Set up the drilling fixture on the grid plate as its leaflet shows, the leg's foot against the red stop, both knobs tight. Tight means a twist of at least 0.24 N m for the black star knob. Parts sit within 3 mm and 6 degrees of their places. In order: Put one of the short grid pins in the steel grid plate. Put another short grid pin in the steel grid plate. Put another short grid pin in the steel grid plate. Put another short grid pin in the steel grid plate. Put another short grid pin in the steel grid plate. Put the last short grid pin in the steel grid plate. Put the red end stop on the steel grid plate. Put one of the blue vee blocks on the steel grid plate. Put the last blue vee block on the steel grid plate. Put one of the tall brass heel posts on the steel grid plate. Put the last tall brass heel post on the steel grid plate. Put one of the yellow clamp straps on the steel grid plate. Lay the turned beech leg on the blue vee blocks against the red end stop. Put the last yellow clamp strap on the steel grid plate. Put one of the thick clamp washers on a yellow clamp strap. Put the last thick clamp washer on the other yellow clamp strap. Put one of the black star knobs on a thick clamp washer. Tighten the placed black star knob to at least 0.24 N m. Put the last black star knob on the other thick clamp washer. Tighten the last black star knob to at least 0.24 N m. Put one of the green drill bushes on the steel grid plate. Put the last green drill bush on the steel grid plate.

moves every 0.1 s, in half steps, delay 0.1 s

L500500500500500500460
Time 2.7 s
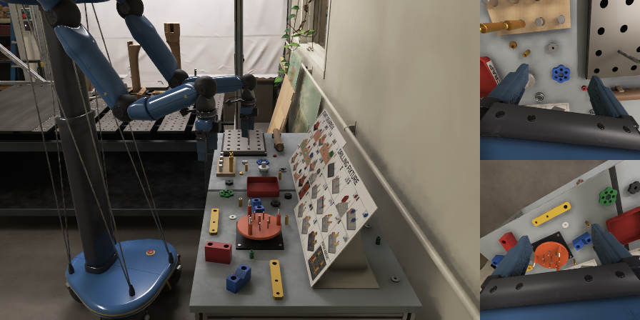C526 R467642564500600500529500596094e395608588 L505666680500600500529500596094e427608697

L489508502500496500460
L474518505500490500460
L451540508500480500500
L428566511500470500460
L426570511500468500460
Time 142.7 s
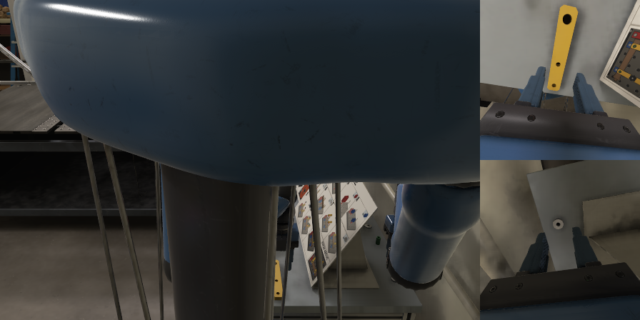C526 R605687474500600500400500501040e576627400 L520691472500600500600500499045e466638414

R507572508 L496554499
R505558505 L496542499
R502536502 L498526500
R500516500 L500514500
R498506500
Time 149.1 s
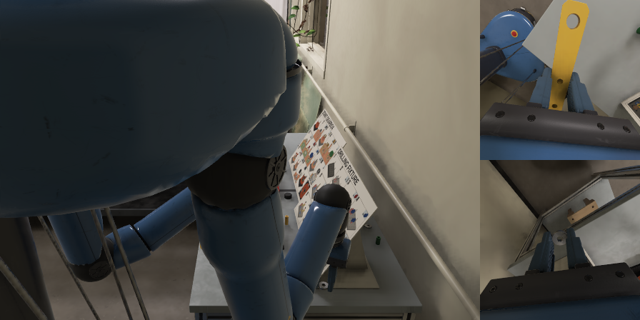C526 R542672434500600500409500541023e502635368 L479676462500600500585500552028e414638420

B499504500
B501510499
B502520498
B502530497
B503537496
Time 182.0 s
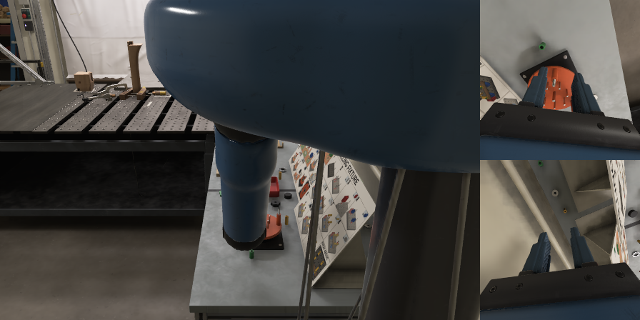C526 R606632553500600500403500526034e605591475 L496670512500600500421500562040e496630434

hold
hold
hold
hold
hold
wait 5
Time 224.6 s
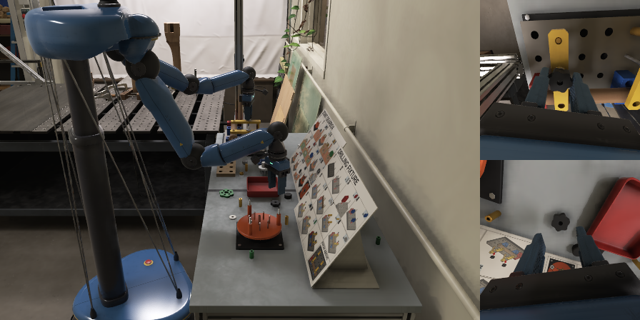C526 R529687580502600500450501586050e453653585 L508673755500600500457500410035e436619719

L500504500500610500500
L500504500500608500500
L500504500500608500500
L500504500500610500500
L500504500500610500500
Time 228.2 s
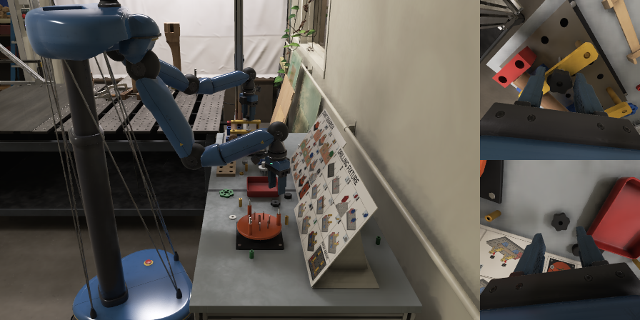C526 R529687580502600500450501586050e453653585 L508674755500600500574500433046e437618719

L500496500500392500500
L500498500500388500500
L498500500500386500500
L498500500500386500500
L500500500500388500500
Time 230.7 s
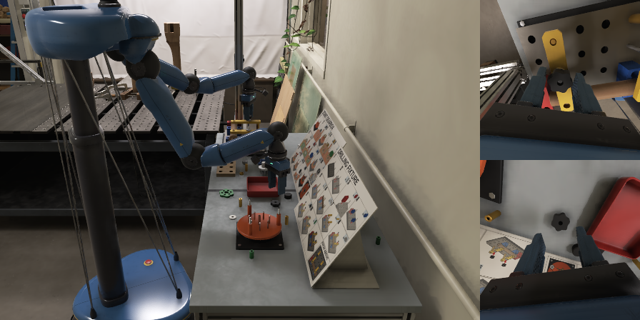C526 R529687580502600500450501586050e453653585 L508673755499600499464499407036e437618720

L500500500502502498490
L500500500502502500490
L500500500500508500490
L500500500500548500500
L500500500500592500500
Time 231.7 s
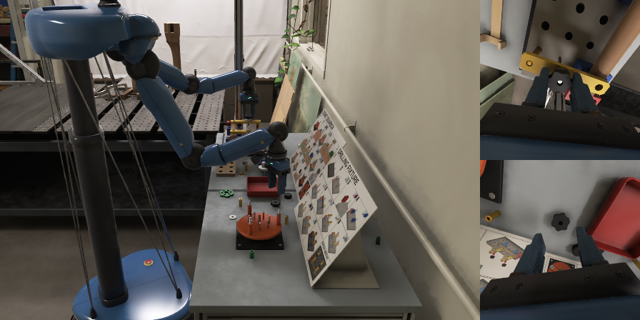C526 R529687580502600500450501586050e453653585 L508674755500600500400500504035e437618719

L500500500500614500500
L500500500500614500500
L500500500500612500500
L500500500500612500500
L500500500500612500500
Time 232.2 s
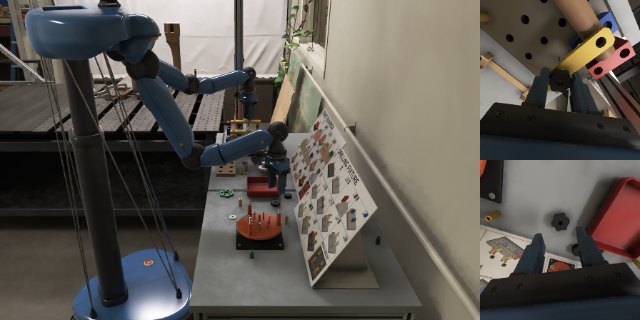C526 R529687580502600500450501586050e453653585 L508674755500600500458500591035e436619719

L500500500500612500500
L500500500500614500500
L500500500500614500500
L500500500500612500500
L500500500500612500500
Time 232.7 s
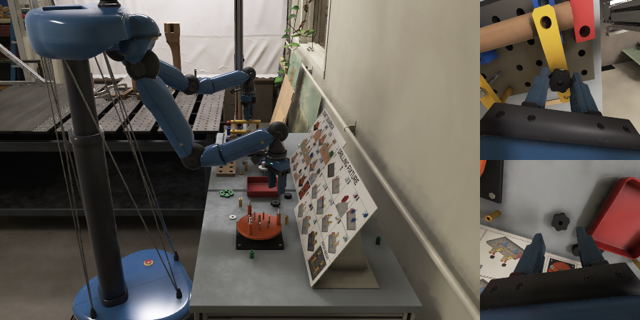C526 R529687580502600500450501586050e453653585 L508674755500600500561500579035e436619719

L500500500500614500500
L500500500500614500500
L500500500500612500500
L500500500500612500500
L500500500500614500500
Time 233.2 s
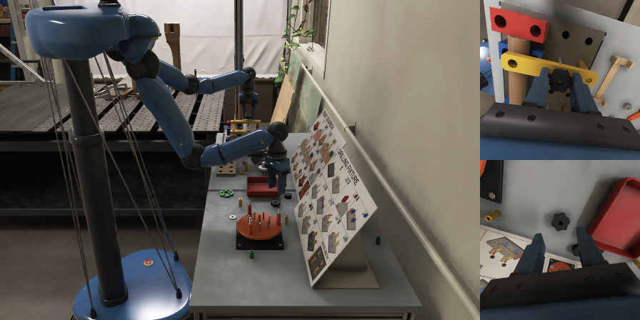C526 R529687580502600500450501586050e453653585 L508674755500600500598500483035e436619719

L500500500500614500500
L500500500500604500500
L500500500500564500500
L500500500500522500500
hold
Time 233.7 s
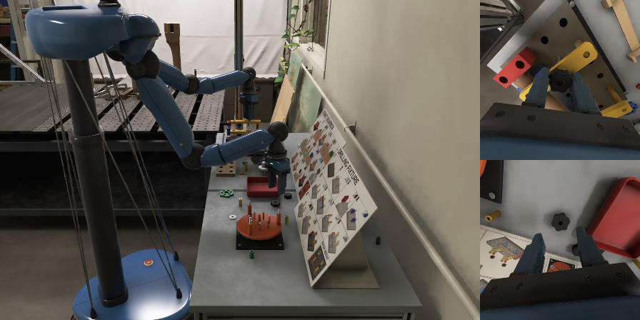C526 R529687580502600500450501586050e453653585 L508674755500600500562500422035e436619719

hold
L500500500500500500511
hold
hold
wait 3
L498498500500474500500
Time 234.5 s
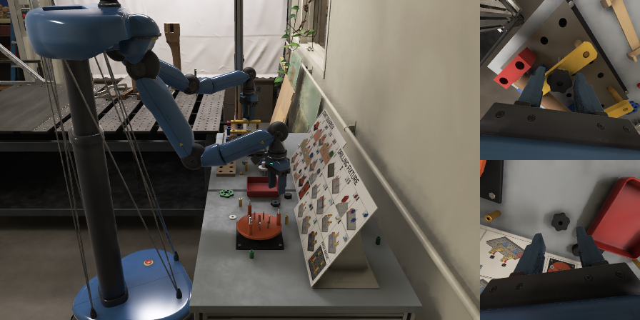C526 R529687580502600500450501586050e453653585 L508674755500600500562500422046e436618719

L498498500500428500500
L500500500500396500500
L500500500500388500500
L500500500500388500500
L500500500500388500500
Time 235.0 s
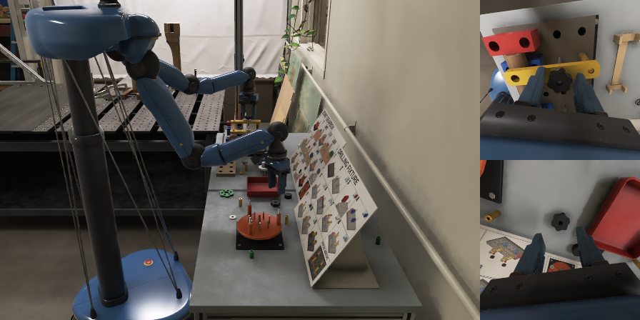C526 R529687580502600500450501586050e453653585 L508674755500600500600500490046e436619719

L500498500500386500500
L500498500500388500500
L498498500500388500500
L498500500500388500500
L500500500500388500500
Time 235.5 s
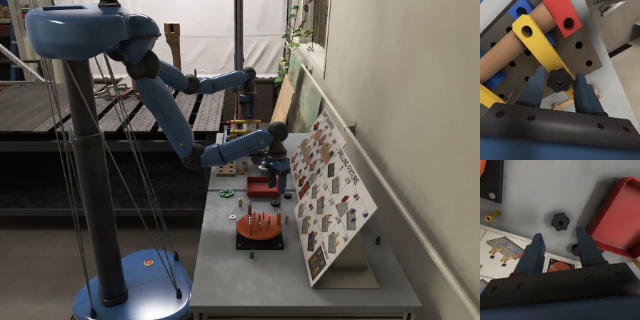C526 R529687580502600500450501586050e453653585 L508674755500600500563500577046e436619719

L500500500500386500500
L500498500500386500500
L500500500498388500500
L500500500498388500500
L498498500500388500500
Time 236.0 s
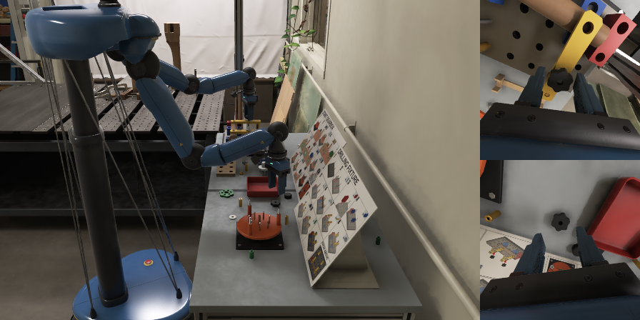C526 R529687580502600500450501586050e453653585 L508674755500600500451500587046e437618719

L498498500500388500500
L500500500500388500500
L500500500500386500500
L500500500500386500500
L498500500500388500500
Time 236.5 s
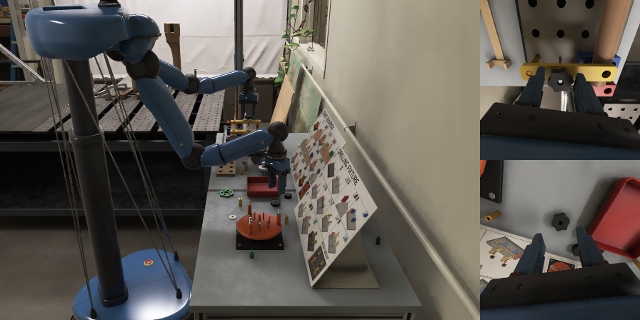C526 R529687580502600500450501586050e453653585 L508674755500600500400500496046e437618719

L500498500500388500500
L500500500500388500500
L500498500500388500500
L498500500500412500460
L500500500500460500460
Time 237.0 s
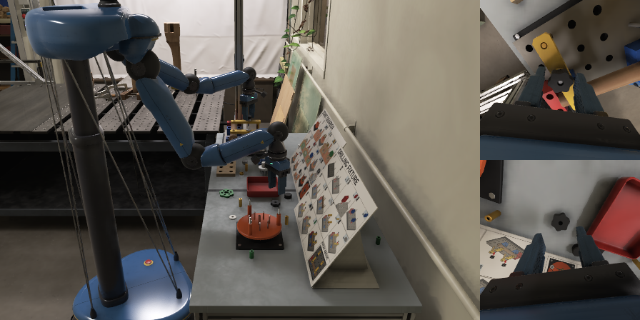C526 R529687580502600500450501586050e453653585 L508674755500600500454500411046e437618719

L500500500500492500460
hold
hold
L500498500500500498464
hold
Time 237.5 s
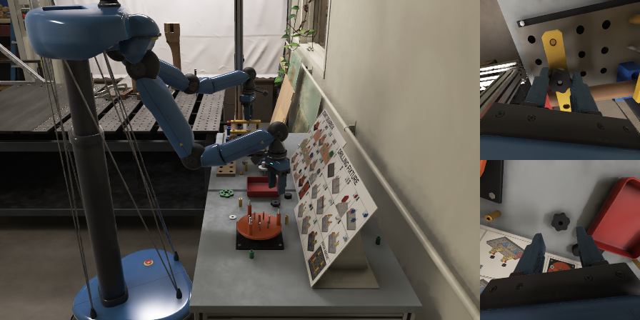C526 R529687580502600500450501586050e453653585 L508674755500600500463500407035e436618719

hold
L500498500502526500500
L500500500500572500500
L500500500500602500500
L500500502500612500500
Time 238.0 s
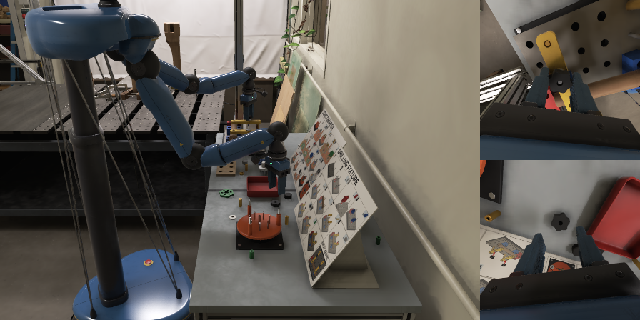C526 R529687580502600500450501586050e453653585 L508674755500600500432500426035e437618719

L500500502500614500500
L500500502500612498500
L500500500500612500500
L500500500500612500500
L500500500500614500500
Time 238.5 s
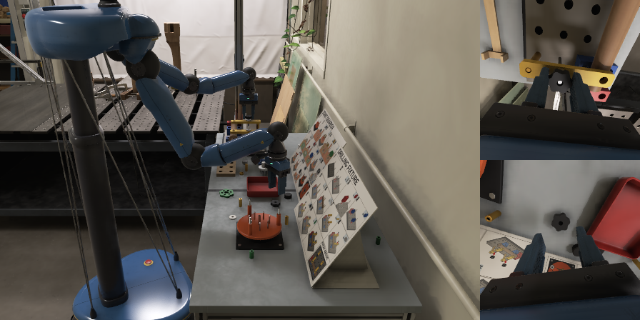C526 R529687580502600500450501586050e453653585 L508674755500600500403500526035e437618719

L500500500500614500500
L500500500500612500500
L502500500500612500500
L502500500500614500500
L502500500500612500500
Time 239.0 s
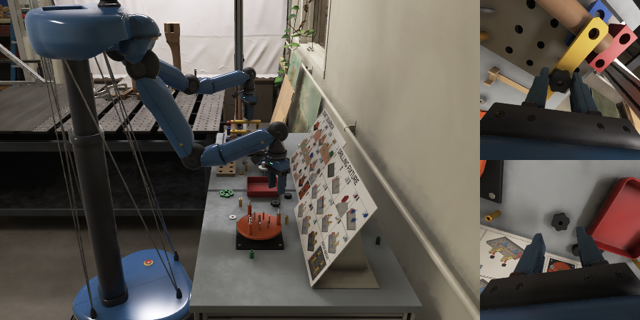C526 R529687580502600500450501586050e453653585 L508674755500600500478500598035e437618719

L502500500500612500500
L500500500498614500500
L500500500498614500500
L500500500500612500500
L500500500500612500500
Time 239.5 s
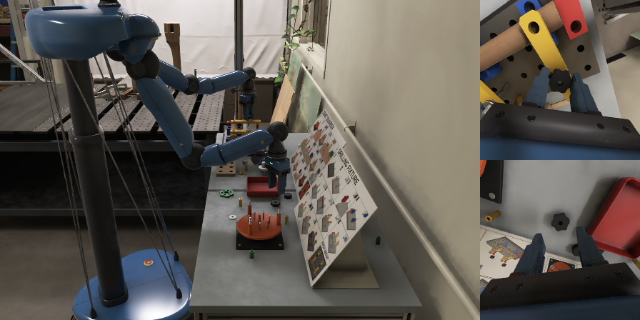C526 R529687580502600500450501586050e453653585 L508674755500600500577500564035e436619719

L500500500500614500500
L500500498500614500500
L500500498500612500500
L500500500500612500500
L500500500500612500500
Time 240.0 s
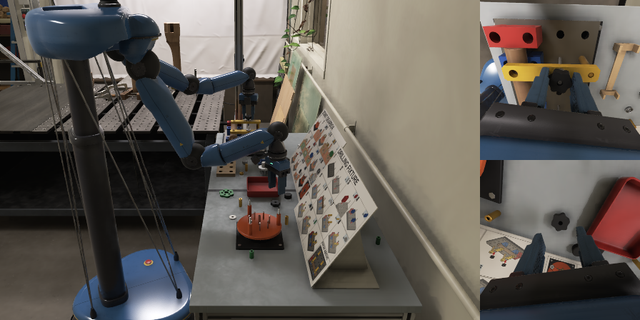C526 R529687580502600500450501586050e453653585 L508674755500600500592500462035e436619719

L500500500500586500500
L500500500500540500500
L500500500500510500500
hold
hold
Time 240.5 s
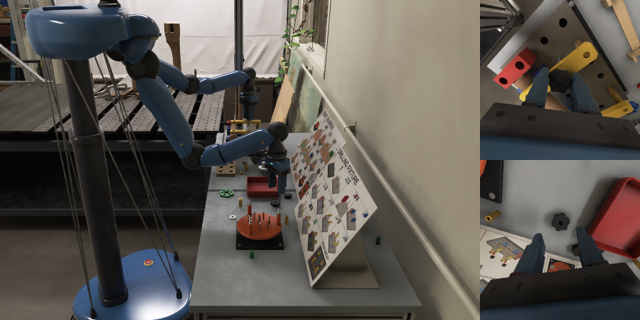C526 R529687580502600500450501586050e453653585 L508674755500600500562500422035e436619719

L500500500500500500511
hold
hold
hold
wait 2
L498498500500474500500
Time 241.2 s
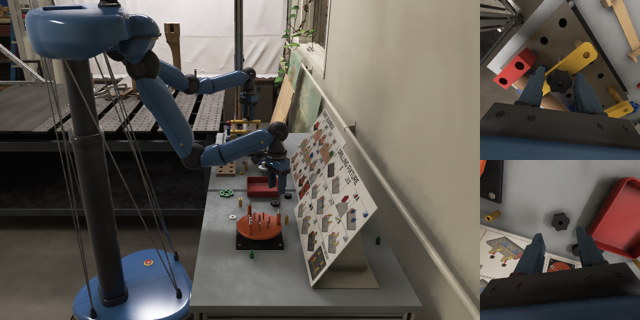C526 R529687580502600500450501586050e453653585 L508674755500600500562500422046e436618719

L498498500500428500500
L500500500500398500500
L500500500500390500500
L500498500500388500500
L500498500500386500500
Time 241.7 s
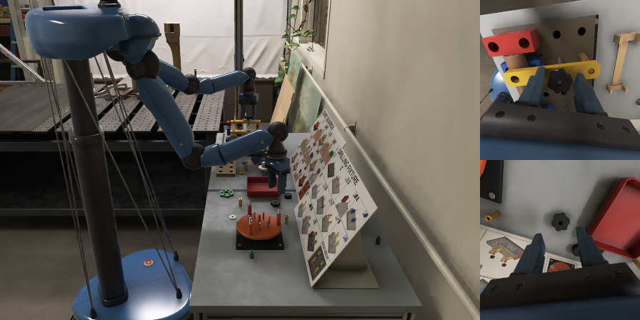C526 R529687580502600500450501586050e453653585 L508674755500600500599500490046e436619719

L500498500500386500500
L498500500500388500500
L498500500500388500500
L500500500500388500500
L500498500500388500500
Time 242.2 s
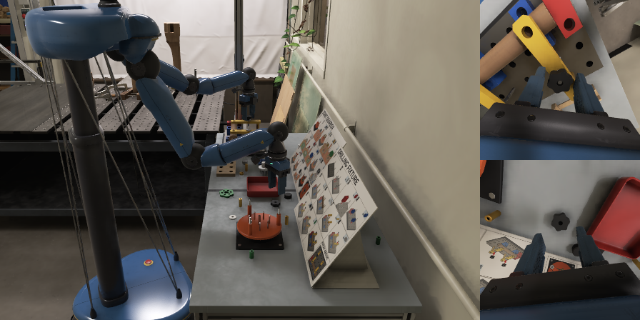C526 R529687580502600500450501586050e453653585 L508674755500600500555500584046e436619719

L500498500500386500500
L500500500498386500500
L500500500498388500500
L498500500500388500500
L498500500500388500500
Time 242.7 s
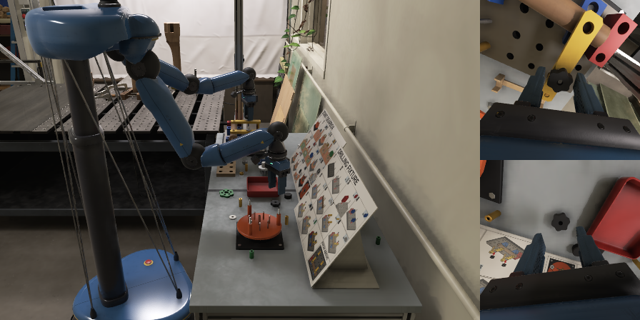C526 R529687580502600500450501586050e453653585 L508674756500600500451500587046e436619719

L500500500500388500500
L500498500500388500500
L500498498500388500500
L500500500500388500500
L500500500500386500500
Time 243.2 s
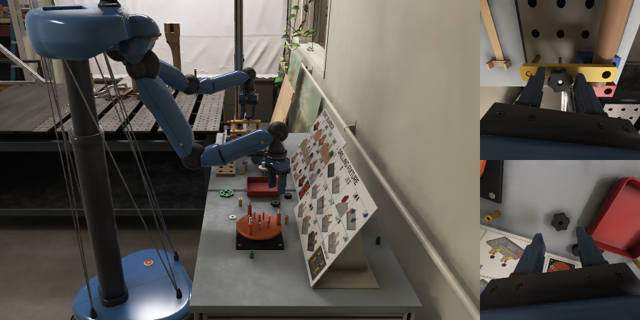C526 R529687580502600500450501586050e453653585 L508674755500600500400500497046e437618719

L498498500500388500500
L498498500500388500500
L500500500500388500500
L500500500500412500460
L500500500500460500460
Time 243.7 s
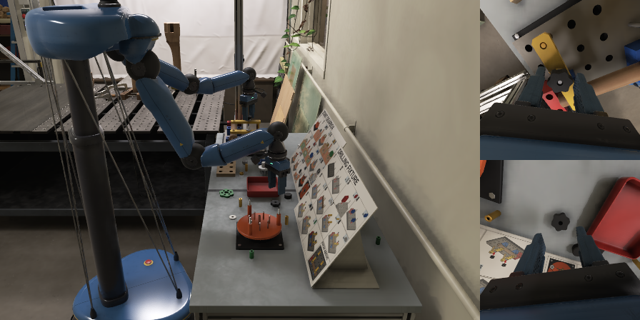C526 R529687580502600500450501586050e453653585 L508674755500600500454500411046e437618719

L500500500500490500460
hold
L500498500500502498464
hold
L500498500500526500500
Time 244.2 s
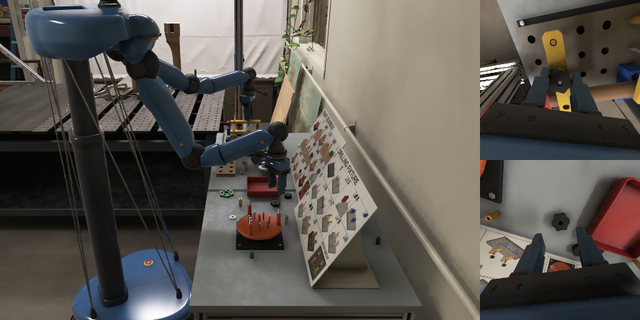C526 R529687580502600500450501586050e453653585 L508674755500600500463500407035e436618719

L500498500500572500500
L500498500500602500500
L500498502500612500500
L500498502500612500500
L500498502500612500500
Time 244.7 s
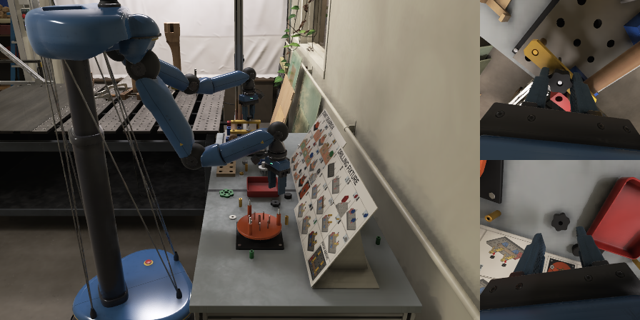C526 R529687580502600500450501586050e453653585 L508674755500600500408500462035e437618719

L500498502500614500500
L500498502500612500500
L500498502500612500500
L502498500500614500500
L502498500500614500500
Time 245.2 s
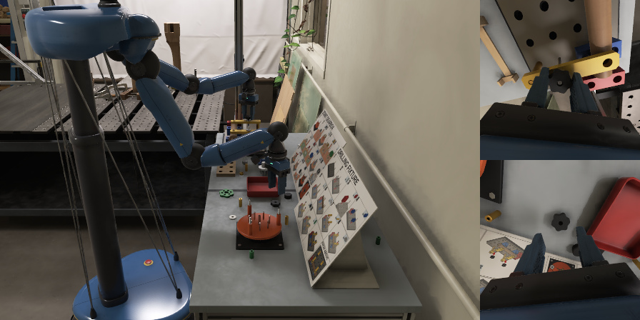C526 R529687580502600500450501586050e453653585 L508674755499600500423500564035e436619719

L502498500500612500500
L502498500500612500500
L502498500498612500500
L502498500498612500500
L502498500500614500500
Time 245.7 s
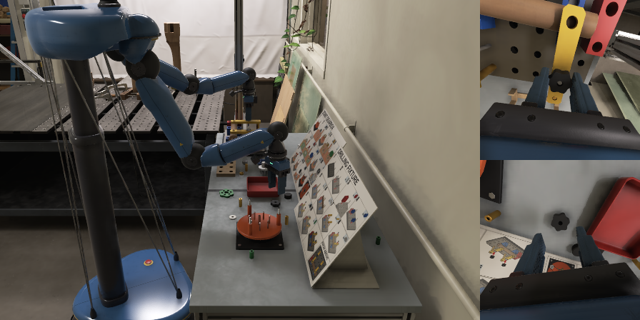C526 R529687580502600500450501586050e453653585 L507674755500600500521500598035e436618719

L502498500500614500500
L502498500498612500500
L500498500498612500500
L500498500500614500500
L500498498500614500500
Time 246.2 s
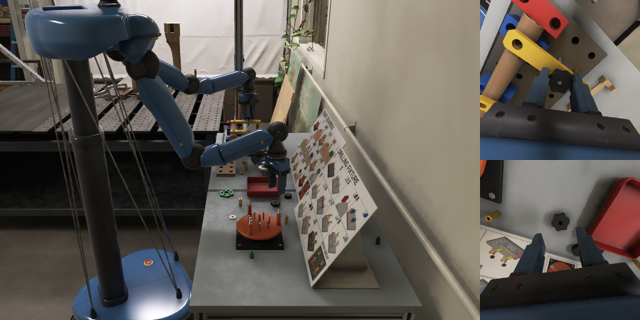C526 R529687580502600500450501587050e453653585 L508674755500600500597500526035e436619719

L500498498500614500500
L500498498500612500500
L500498498500612500500
L500498500500586500500
L500498500500540500500
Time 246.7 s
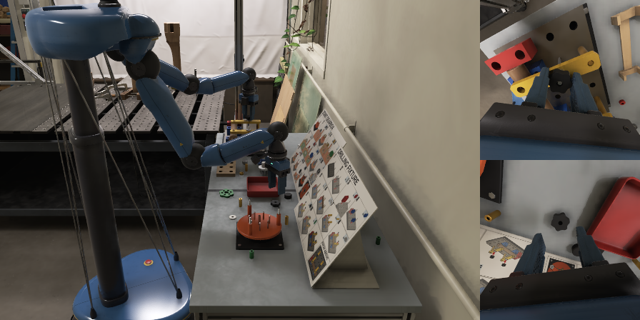C526 R529687580502600500450501586050e453653585 L508674755500600500570500428035e436619719

L500498500500510500500
hold
hold
hold
L500498500500500500511
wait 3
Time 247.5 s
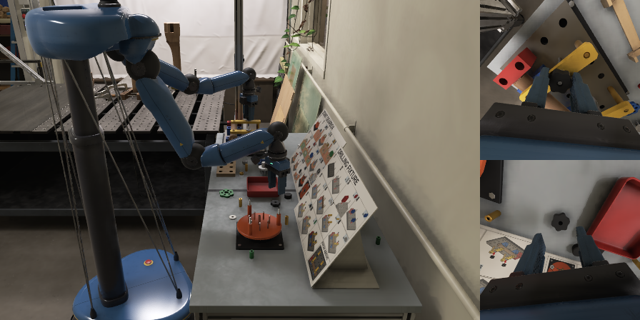C526 R529687580502600500450501586050e453653585 L508674755500600500562500422040e437618719

hold
hold
L498500500500492500500
L498500500500452500500
L498500500500408500500
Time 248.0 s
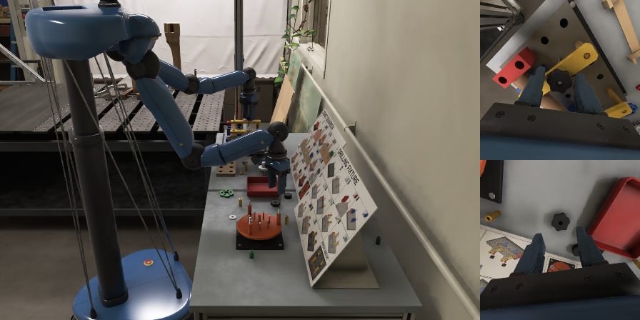C526 R529687580502600500450501586050e453653585 L508674755500600500574500433046e436619719

L500500500500390500500
L500500500500388500500
L500498500500388500500
L498500500500388500500
L500500500500388500500
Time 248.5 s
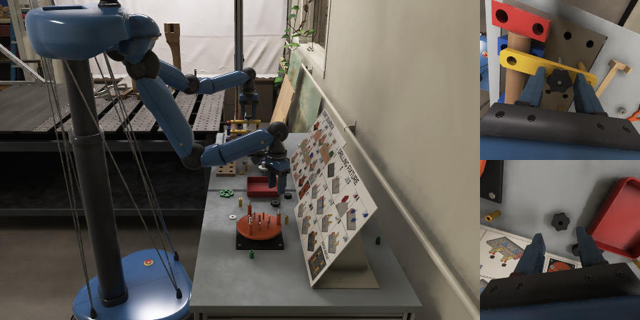C526 R529687580502600500450501586050e453653585 L508674755500600500594500533046e436619719

L500500500500388500500
L500498500500388500500
L498498498500388500500
L498498500500386500500
L500500500500386500500
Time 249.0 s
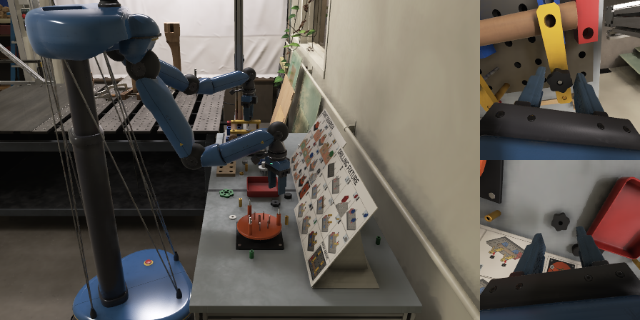C526 R529687580502600500450501586050e453653585 L508674755500600500514500599046e436619719

L500500500500388500500
L500498500500388500500
L500498500500388500500
L500500500500388500500
L498500500500388500500
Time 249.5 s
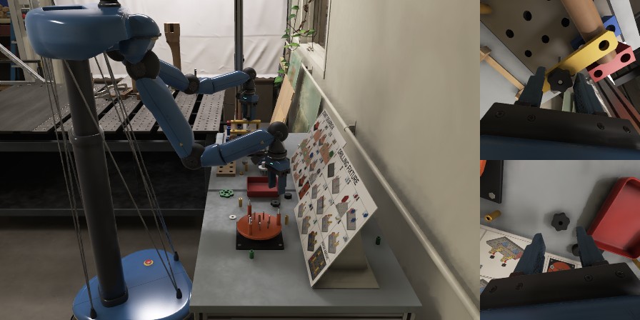C526 R529687580502600500450501586050e453653585 L508674755500600500419500558046e437618719

L498500500500386500500
L500500500500386500500
L500498500500388498500
L500498500500388498500
L498500500500388500500
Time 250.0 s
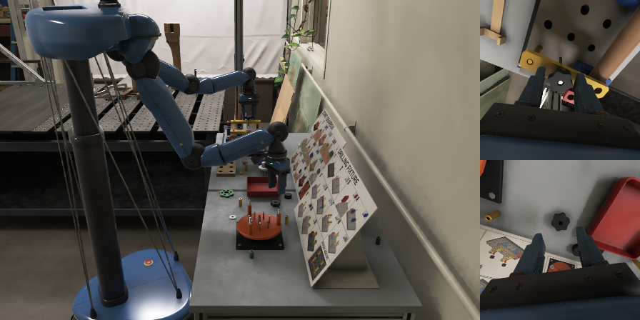C526 R529687580502600500450501586050e453653585 L508674755500600500411500454046e436619719

L500498500500388500500
L500500500500394500460
L500500500500436500460
L500500500500480500460
L500498500500496500460
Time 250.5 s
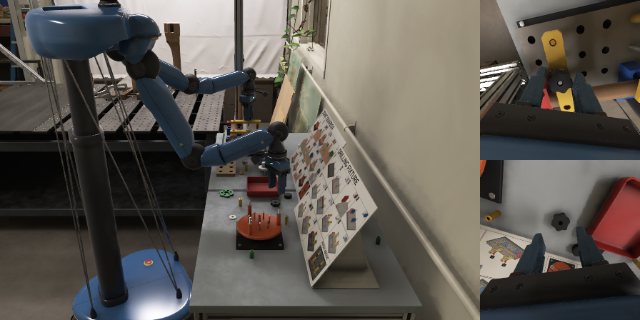C526 R529687580502600500450501586050e453653585 L508674755500600500463500407036e437618719

L500498500500500500490
L500498500500502500490
L500498500500508500490
L500498500500544500500
L500500500500584500500
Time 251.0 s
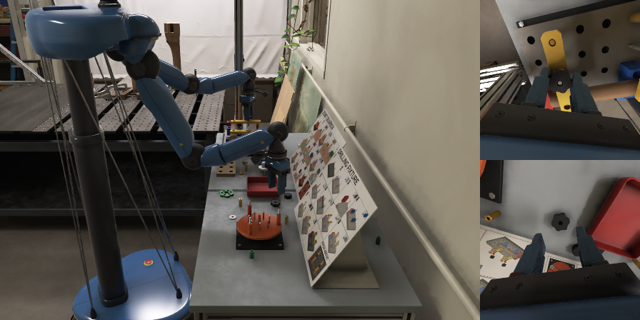C526 R529687580502600500450501586050e453653585 L508674755500600500450500414035e437618719

L500500500500600500500
L500500500500602500500
L500500500500604500500
L500500500500604500500
L500500500500604500500
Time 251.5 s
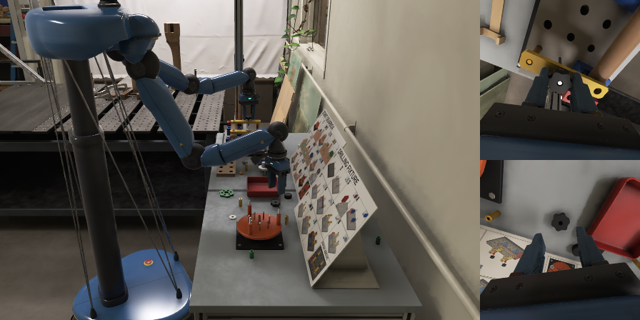C526 R529687580502600500450501586050e453653585 L508675755500600500400500494035e437619719

L500500500500604500500
L500500500498604500500
L500500500498604500500
L500500500500604500500
L500500500500604500500
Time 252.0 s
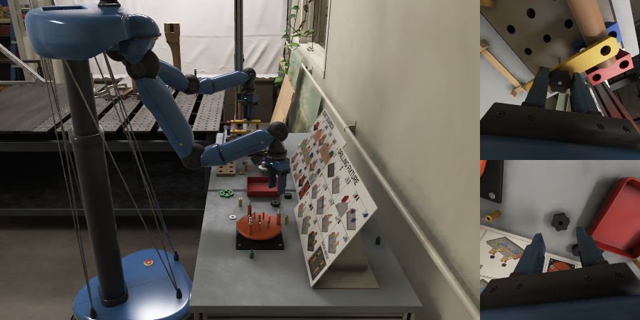C526 R529687580502600500450501586050e453653585 L508675755500600500442500581035e436619719

L500500500500604500500
L502500500500602500500
L502500500500602500500
L500500500500604500500
L500500500500604500500
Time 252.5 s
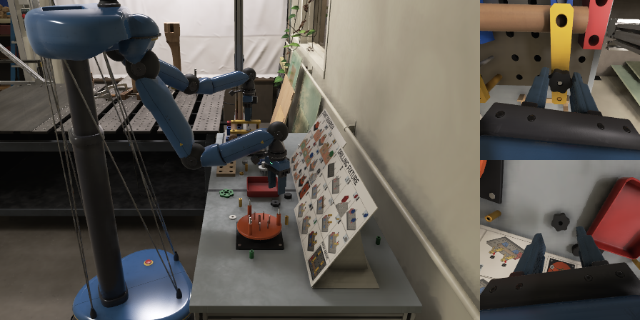C526 R529687580502600500450501586050e453653585 L508675755500600500537500593035e436619719

L500500500500604500500
L500500500500604500500
L500500500500604500500
L500500500500606500500
L500500500500604500500
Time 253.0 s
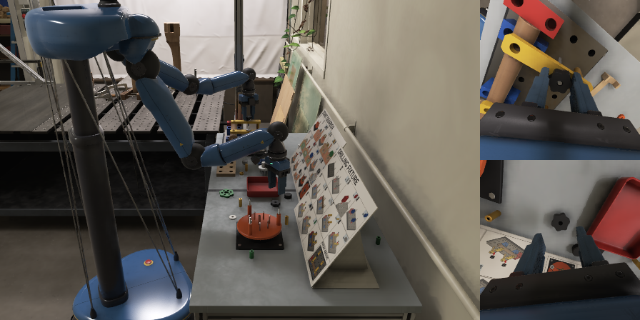C526 R529687580502600500450501586050e453653585 L508675755500600500598500519035e436619719

L500500500500588500500
L500500500500570500500
L500498500500556500500
L500498500500544500500
L500498500500526500500
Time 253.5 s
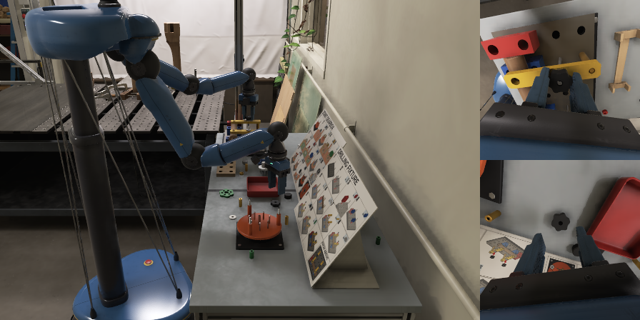C526 R529687580502600500450501586050e453653585 L508675755500600500591500459034e436619719

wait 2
L500498500500504500500
hold
R500506500 L500498500500504500512
R498518500
R496534499500500502500
